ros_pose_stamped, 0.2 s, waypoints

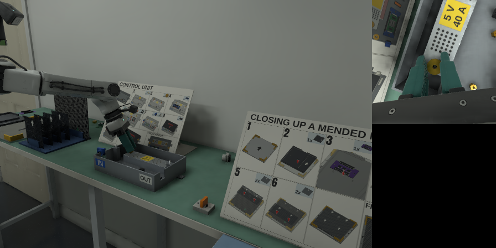R 855 -319 59, 37 -22 -90, -51 -86 0, 23. Base. Camera 579 -1300 452, 45 85 -29, 89 -46 1
pose: {position: {x: 0.8553, y: -0.3191, z: 0.0586}, orientation: {x: 0.941, y: -0.257, z: 0.212, w: 0.060}}
gripper: {position: 0.0225}
base: {forward: 0.0000, left: 0.0000, turn_left: 0.000}

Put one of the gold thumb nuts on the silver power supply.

pose: {position: {x: 0.8555, y: -0.3192, z: 0.0573}, orientation: {x: 0.942, y: -0.258, z: 0.208, w: 0.059}}
gripper: {position: 0.0365}
base: {forward: 0.0001, left: 0.0000, turn_left: 0.000}
